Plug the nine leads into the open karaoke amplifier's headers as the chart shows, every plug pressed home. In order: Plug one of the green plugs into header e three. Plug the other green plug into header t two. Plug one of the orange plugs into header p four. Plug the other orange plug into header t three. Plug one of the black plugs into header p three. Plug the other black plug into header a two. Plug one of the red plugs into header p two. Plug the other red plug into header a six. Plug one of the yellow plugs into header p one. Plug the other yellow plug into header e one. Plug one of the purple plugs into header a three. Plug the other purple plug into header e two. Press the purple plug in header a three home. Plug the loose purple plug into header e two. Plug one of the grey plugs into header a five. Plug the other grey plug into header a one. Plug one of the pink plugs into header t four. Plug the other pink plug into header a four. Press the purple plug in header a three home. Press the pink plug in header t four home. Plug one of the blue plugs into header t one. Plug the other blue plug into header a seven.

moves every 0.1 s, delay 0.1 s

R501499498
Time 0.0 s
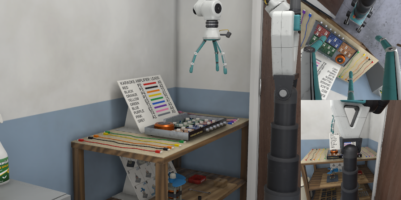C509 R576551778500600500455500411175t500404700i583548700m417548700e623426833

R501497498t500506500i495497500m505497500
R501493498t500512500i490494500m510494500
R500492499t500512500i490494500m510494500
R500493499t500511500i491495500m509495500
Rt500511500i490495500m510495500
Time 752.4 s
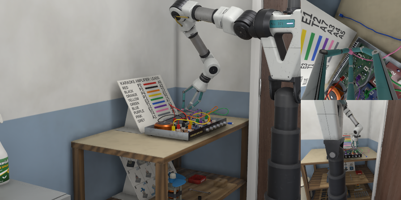C509 R552613867453583531569556454013t500488698i511505698m488507699e545477820

hold
Rm507498498
Rt500501499
hold
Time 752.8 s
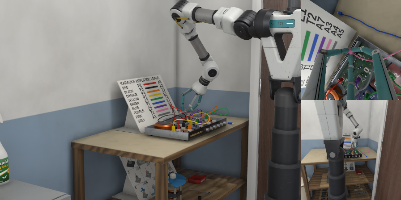C509 R551616867453583531569556454013t500487698i512504698m489505698e545478821

Rt500501500
hold
hold
hold
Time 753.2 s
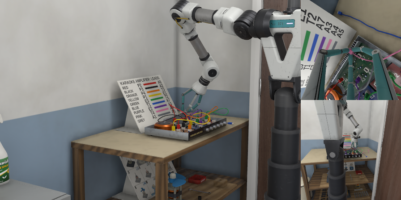C509 R551616867453583531569556454012t500488698i512504698m489505698e545478821

Ri493499498
hold
R501499500
hold
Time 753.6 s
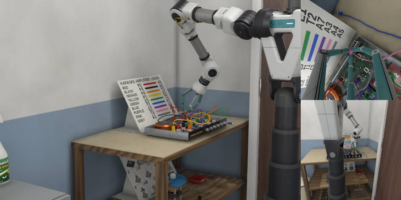C509 R552616867453583531569556454012t500488698i512504698m489505698e545478821

hold
Rm507499498
hold
hold
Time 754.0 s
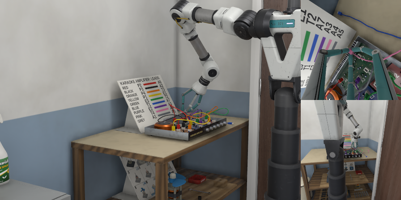C509 R552616867453583531569556454012t500488698i512504698m489505698e545479821

R502501498t500499500i494500498m506499498
R502503498501500502500t500498500i495501499m505500499
R503504498503500505500i496501499m504500499
R503504498505500508500i497501499m503499499
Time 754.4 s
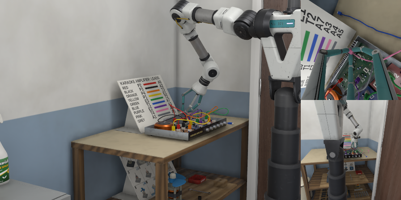C509 R552616867453583531569556454013t500487698i512504698m489506699e546479821

R504505497507500511500t500499501
R504506497508500513500
R504507497509500515500m504500499
R504507497510500516500i497501500m503501500
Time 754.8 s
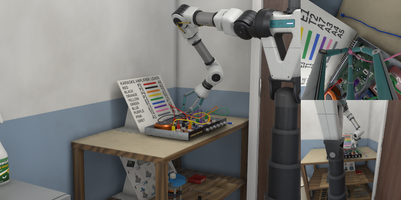C509 R552617867445575536563566458015t500485699i512505698m488505698e548486825

R504507497510500516500t500502499i498501500
R503508498510500515500t500501499m502501500
R504507497509500514500t500501500i499500500m501499500
R504506497508500513500t500501500i501499499m499499499
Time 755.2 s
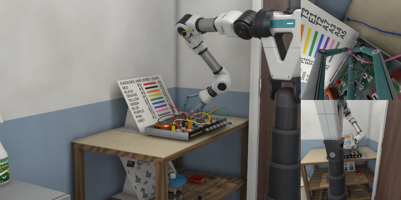C509 R552619867433560544550580467016t500483699i512506698m489506699e554498831

R503504497506500509500i502499500
R502503498504500506500m499500500
hold
hold
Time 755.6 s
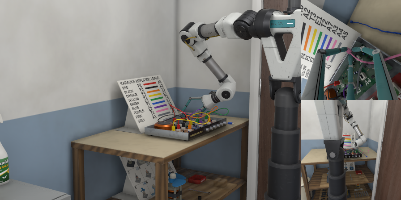C509 R553620866427549548541587473018t500480700i513505698m488505698e558507834

Rt500504499
Rt500505499
hold
Rt500506499
hold
Rt500507498
Rt500501499i497501501m503500501
hold
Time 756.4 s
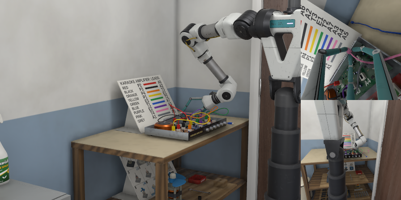C509 R552620866427547548540588474018t500481700i513505698m488505698e559508835

Ri497500501m503499501
R501500499t500500501i497498500m504498500
Rt500500501i496498500m504498500
Rt500501500i496498500m505497500
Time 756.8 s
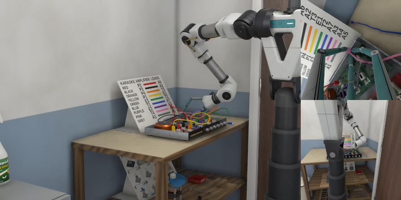C509 R553620866427548548540588474014t500479700i509505699m492504700e559508835

Rt500501499i496498500m504498500
Ri496498500m504497500
Ri496498500m505497499
Ri495497500m506497500
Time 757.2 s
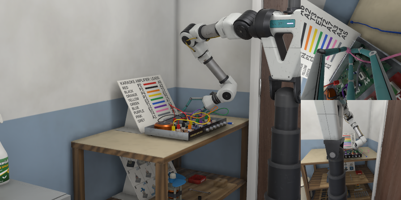C509 R553620866427548548540588473010t500478700i505503700m495503700e559508835

Ri495497500m506496499
Ri494497499m507496499
Rt500506498i492496496m509496496
Rt500509497i488494494m513493494
R499498500t500509498
R499496500m512494495
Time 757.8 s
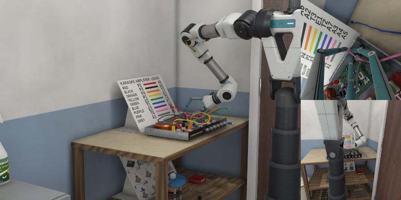C509 R553620866427548548540588473007t500479699i504501700m496502701e559508835

R499494500
R499492500
R499489500
R500486499t500507498i487494494m513493494
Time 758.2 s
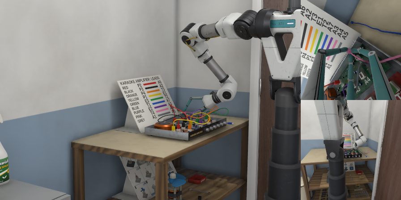C509 R553619866427548548540588473006t500482699i504501700m496502701e559508835

R500484499t500508498i486493494m515492494
R501482498t500509497i485492493m516492493
R501484498
hold
